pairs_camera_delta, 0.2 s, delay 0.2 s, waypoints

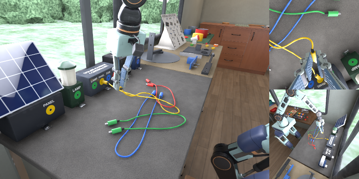R -51 -22 575, -18 77 61, -77 28 -57, 12. Base. Camera 338, 3 -89 -46

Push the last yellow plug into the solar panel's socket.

position x=-110 y=+56 z=-117 rotation rx=+0.6 ry=-14.1 rz=-6.9 grip=-5 | base forward=+0 left=+0 turn_left=+0.0
